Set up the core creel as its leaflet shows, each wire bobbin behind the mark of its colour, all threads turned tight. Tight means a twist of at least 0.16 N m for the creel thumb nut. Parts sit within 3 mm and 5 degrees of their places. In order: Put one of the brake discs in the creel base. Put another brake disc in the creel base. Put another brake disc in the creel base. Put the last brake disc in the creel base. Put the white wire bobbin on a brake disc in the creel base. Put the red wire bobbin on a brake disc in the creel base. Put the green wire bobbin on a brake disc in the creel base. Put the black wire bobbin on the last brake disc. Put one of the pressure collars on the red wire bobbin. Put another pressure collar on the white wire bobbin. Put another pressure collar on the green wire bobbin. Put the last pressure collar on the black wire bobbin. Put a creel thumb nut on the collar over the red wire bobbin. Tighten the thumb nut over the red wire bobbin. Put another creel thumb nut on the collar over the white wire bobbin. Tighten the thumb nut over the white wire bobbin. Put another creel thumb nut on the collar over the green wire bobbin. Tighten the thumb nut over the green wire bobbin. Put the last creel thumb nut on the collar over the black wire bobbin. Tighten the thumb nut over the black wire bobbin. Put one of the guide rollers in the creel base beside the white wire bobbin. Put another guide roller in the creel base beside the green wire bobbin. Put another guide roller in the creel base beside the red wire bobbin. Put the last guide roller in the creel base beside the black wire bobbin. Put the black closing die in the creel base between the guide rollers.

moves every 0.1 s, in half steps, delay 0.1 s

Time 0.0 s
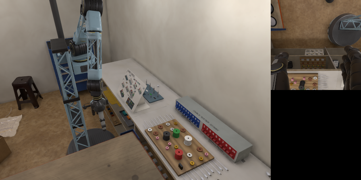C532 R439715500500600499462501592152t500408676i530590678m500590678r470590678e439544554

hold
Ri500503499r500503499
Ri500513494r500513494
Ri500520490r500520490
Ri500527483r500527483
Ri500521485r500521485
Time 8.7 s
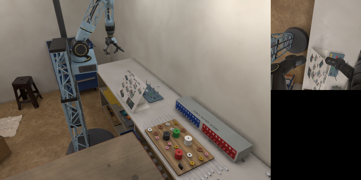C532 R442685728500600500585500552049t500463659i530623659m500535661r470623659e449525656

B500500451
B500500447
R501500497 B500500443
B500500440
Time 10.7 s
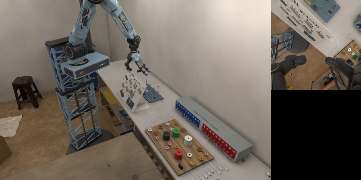C532 R498685614500600500587500451049t500463659i530623659m500535661r470623659e439525573

B500500416
B500500418
B500500419
B500500420
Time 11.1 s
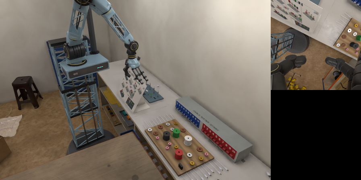C532 R492685584500600500573500431049t500463659i530623659m500535661r470623659e425525558

B500500422
B500500425
B500500428
B500500430
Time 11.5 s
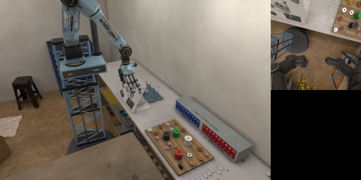C532 R481685558500600500556500417049t500463659i530623659m500535661r470623659e409525548

B500500433
B500500436
B500500439
B500500443
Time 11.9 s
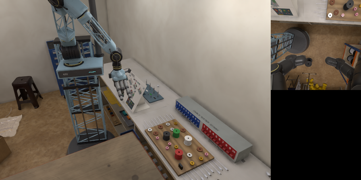C532 R467685539500600500539500408049t500463659i530623659m500535661r470623659e395525543

B500500447
B500500451
B500500455
B500500460
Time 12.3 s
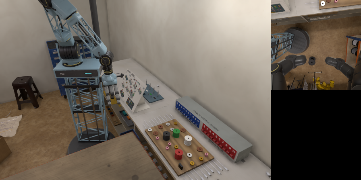C532 R454685526500600500525500403049t500463659i530623659m500535661r470623659e383525541

B500500464
R501500502 B500500468
B500500473
B500500478
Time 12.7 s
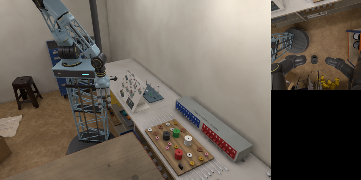C532 R444685519500600500516500401049t500463659i530623659m500535661r470623659e375525540

B500500483
R501498502 B500500488
B500500493
hold
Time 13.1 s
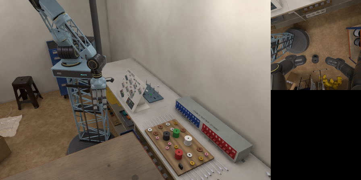C532 R440685517500600500512500401049t500463659i530623659m500535661r470623659e372525540

B502500504
B505500511
B508500519
B511500526
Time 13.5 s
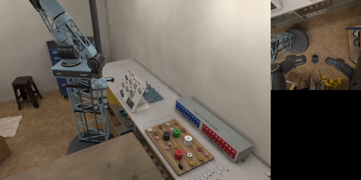C532 R443685517500600500515500401049t500463659i530623659m500535661r470623659e374525538

R501500502 B514500533
B516501539
B519501545
B522501550
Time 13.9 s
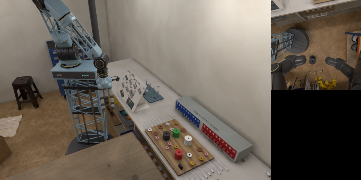C532 R453685519500600500526500403049t500463659i530623659m500535661r470623659e382525533

R502500499 B525501555
B527501561
B528502566
R501500502 B530502571
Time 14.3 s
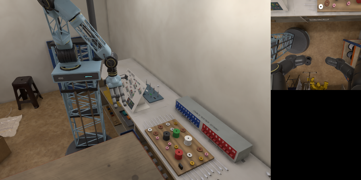C532 R469685523500600500542500409049t500463659i530623659m500535661r470623659e397525525

B532502573
B533502576
B534503579
B535503581
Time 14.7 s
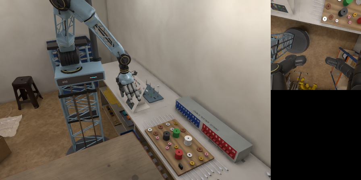C532 R488685534500600500561500421049t500463659i530623659m500535661r470623659e417525519

B536503581
B536503581
B536503582
B535503582
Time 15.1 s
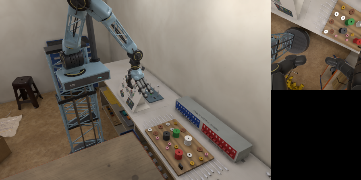C532 R505685549500600500578500438049t500463659i530623659m500535661r470623659e440525517

B535503580
B535503578
B534503576
B532503573
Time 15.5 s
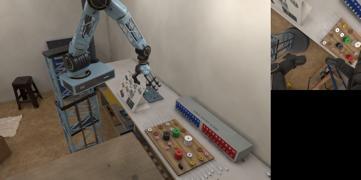C532 R518685567500600500591500458049t500463659i530623659m500535661r470623659e462525521

B530502569
B528502564
B526502561
B524502556
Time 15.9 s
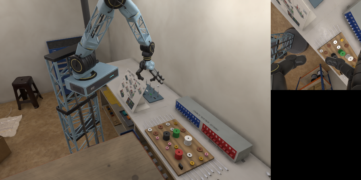C532 R525685584500600500597500476049t500463659i530623659m500535661r470623659e479525529

B522502550
B520502544
R499500497 B517501539
B514501532
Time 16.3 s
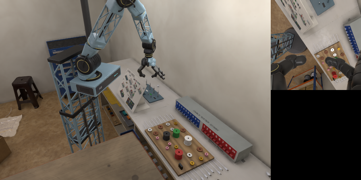C532 R528685596500600500599500489049t500463659i530623659m500535661r470623659e490525535

B511501526
B508501520
B505501513
R500498497
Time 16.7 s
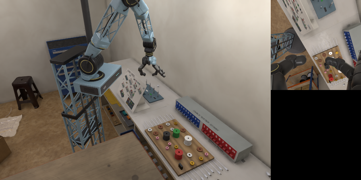C532 R529685601500600500600500495049t500463659i530623659m500535661r470623659e494525538

hold
hold
hold
hold
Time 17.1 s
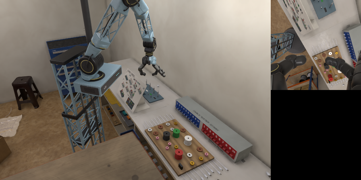C532 R529685601500600500600500495049t500463659i530623659m500535661r470623659e494525538

hold
hold
R501488499t500498503m500502503
R505476494
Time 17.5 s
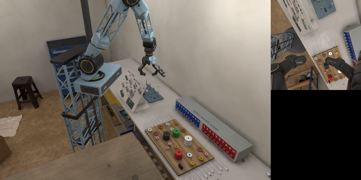C532 R529684602500600500600500495050t500462660i530623659m500536662r470623659e493525538

R526468477t500499502m500501502
R548466457t500500499m500499500
R574472435500504500500t500500499m500499499
R591482418500508500500t500500499e508514440
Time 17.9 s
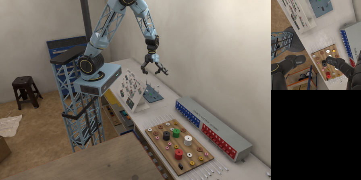C532 R538677593500600500600500494052t500461661i530623659m500537663r470623659e490523531

R601490410500512500500e519524437
R604496407500514500500i500502498r500502498e524528443
R602500409500518500500t500501499i500503497m500500499r500503497e524528452
R602500409499522499500e526530459
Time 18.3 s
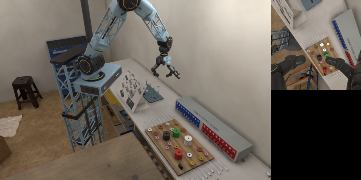C532 R559676574500600501599500484051t500461660i530623659m500536663r470623659e494529518

R598500410499522499500e528532463
R594506415499520499500i500502498m500499500r500502498e531534466
R585522425499518499500i500503497m500499499r500503497e536540471
R575544433499518499500e545548476
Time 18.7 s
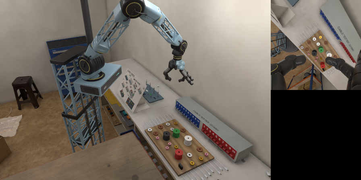C532 R579677557499600501595501470050t500462660i530622659m500536662r470622659e501537510

R566572441499518499500e554556481
R558594450499520499500i500502498r500502498e563564486
R547614459500520497500t500501499i500504497r500504497e568572493
R538626469498520496500e567576500
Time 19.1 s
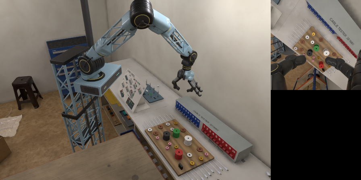C532 R591696545499600501590502457049t500462659i530622659m500535661r470623659e514551506

R528634477498522496500i500502498r500502498e567578506
R520636483497522497500e564580512
R516636488499522499500t500501499m500499499
R511638491500520497500
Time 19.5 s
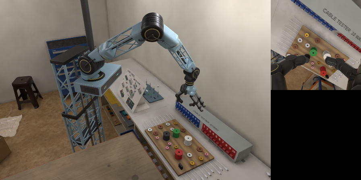C532 R597724540499600500582501443049t500463659i530625657m500535661r470625657e528569507

R507638495500516497500
R504638498498512496500e552594522
R503636500498508496500
R500630500500504497500
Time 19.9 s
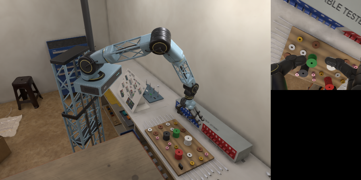C532 R598753539499600500576501435047t500463658i530625657m500534660r470625657e539589510

R499610501
R499588504
R500558503
R499536501
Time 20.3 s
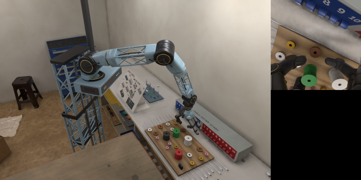C532 R598772539499600500576501435047t500463658i530625657m500534660r470625657e544605513

R499516501
hold
hold
hold
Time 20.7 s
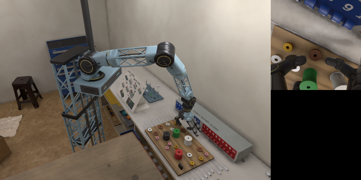C532 R598774539500600500576500435047t500463658i530625657m500534660r470625657e545606514

R496506496e500506494
R493514493e500508494
R493526493e503520497
R494534498e506530500
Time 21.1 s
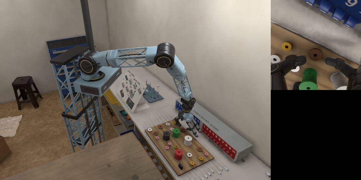C532 R597777538500600500576500435047t500463658i530625657m500534660r470625657e545608513

R496532499
R500518497
R499508499
R500502500
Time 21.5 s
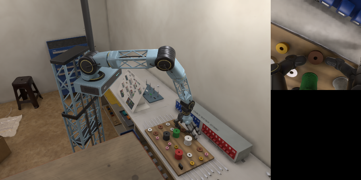C532 R597782538500600500576500435047t500463658i530625657m500534660r470625657e546612513

hold
Rt500501500m500498500
Rt500504500m500495500
Rm500495500
Rm500495500
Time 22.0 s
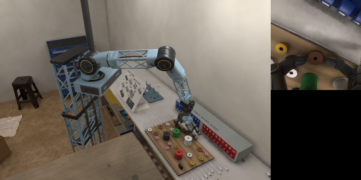C532 R597782538500600500576500435043t500465658i530625657m500531660r470625657e546612513

Rt500504500m500495500
Rt500506500m500495500
Rm500495500
Rt500501499i500499501m500498499r500499501
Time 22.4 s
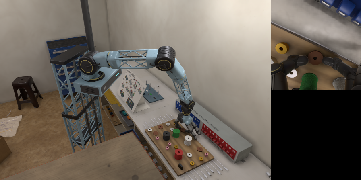C532 R597782538500600500576500435035t500469659i530625657m500527661r470625657e546612513

Ri500494505m500496498r500494505
Ri500493506r500493506
Ri500493506r500493506
Ri500493505m500498499r500493505
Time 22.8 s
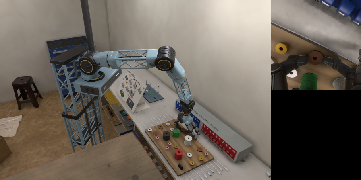C532 R597782538500600500576500435035t500468658i530618662m500526660r470618662e546612513

hold
hold
R500492500t500503499i500497502m500497500r500496503
R500480500
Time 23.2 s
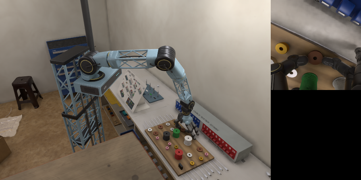C532 R597781538500600500576500435034t500468658i530613666m500526660r470613666e546611514

R500460500
R500440500
R499414501
R496400510e475416492
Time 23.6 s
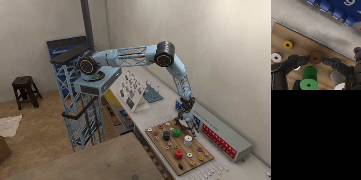C532 R597769538501600500576500435034t500469658i530611668m500526661r470611668e543601513

R489404530e478420504
R482418554e483428525
R473438585500498503500e492440552
R464454607499496501500e497450570
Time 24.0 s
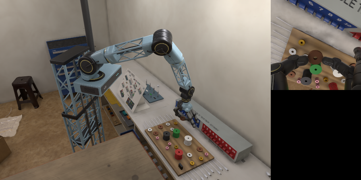C532 R593752549501600500576500435034t500469658i530611668m500526661r470611668e539585518

R458474620499492501500e504464583
R456486624499490501500e507478589
R456496624501488501500e507486592
R456498624501488501500e504490592
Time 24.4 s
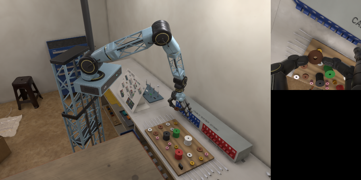C532 R584748574500600500580499440034t500469658i530611668m500526661r470611668e540579537

R455498623501488501500e501494592
R455500623500488500500e498498592
R458500623500488500500e496500592
R457500624500488500500e494504591
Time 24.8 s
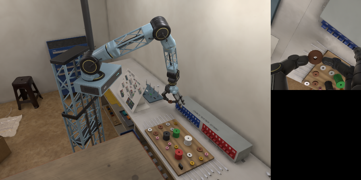C532 R575748601500600500585500448034t500469658i530611668m500526661r470611668e540578557

R457500624500488500500
R455500623500488500500
R458498623500488500500
R458498623500488500500e486514579
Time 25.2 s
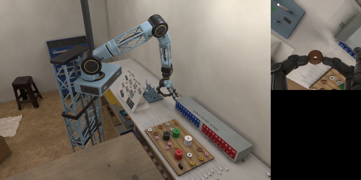C532 R566748627500600500589500455034t500469658i530611668m500526661r470611668e537579576

R457500624500488500500
R457500624501488501500
R456500624501488501500
R457498624501488499500e479524575
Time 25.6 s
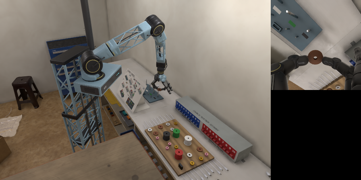C532 R557748653499600500593500463034t500469658i530611668m500526661r470611668e534583593

R457500624501488499500
R456502624501488499500
R458502623501492499500
R456506622500494500500
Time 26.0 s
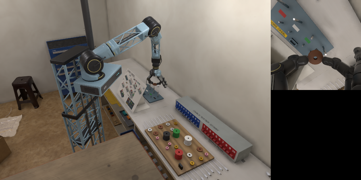C532 R548748679500600500595500470034t500469658i530611668m500526661r470611668e528590609

R460512614e474550568
R465522600
R476532569
R483538544
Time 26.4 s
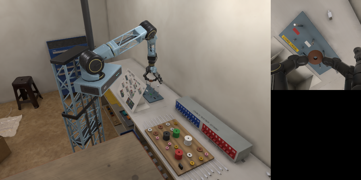C532 R540753700500600499596500472034t500469658i530611668m500526661r470611668e523600622

R493536517
R499526504
R503512500
R501504499501498499500m500496498
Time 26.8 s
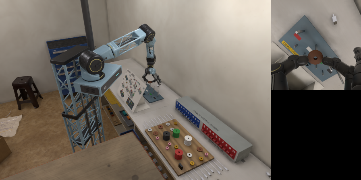C532 R540758703500600500596500472034t500469658i530611668m500526661r470611668e522606625

hold
R499500499
hold
R501504501
R504512504
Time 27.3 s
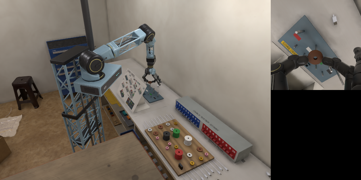C532 R539759703500600500596500473034t500469658i530611668m500526660r470611668e522606625

R503520503
R499524501
R499532501
R500542500e503538505
